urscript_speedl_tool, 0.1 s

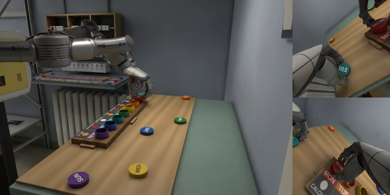R -34 285 1004, 0 100 -1, 100 0 -4, 42, tips 14 21 134, 26 80 135, 7 79 135, -11 47 60. L -26 321 1195, 0 100 -1, -96 0 28, 51, tips 13 -17 134, 26 -84 136, 7 -84 135, -10 -44 71. Base. Camera 1208, 0 28 96, 100 0 0

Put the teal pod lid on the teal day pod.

speedl(in_tool([-0.001, 0.005, 0.009, 0.00, 0.00, 0.00]), a=5) # right
rq_move(154) # right
set_thumb([0.000, -0.041, 0.000]) # right
set_index([0.002, 0.030, 0.000]) # right
set_middle([0.000, 0.020, 0.000]) # right
set_ring([0.000, 0.000, 0.000]) # right
speedl(in_tool([0.001, 0.004, 0.000, 0.00, 0.00, 0.00]), a=5) # left
rq_move(149) # left
set_thumb([0.006, -0.027, 0.000]) # left
set_index([0.000, 0.021, 0.000]) # left
set_middle([0.000, 0.020, 0.000]) # left
set_ring([0.000, 0.000, 0.000]) # left
set_base([0.000, 0.000, 0.00])
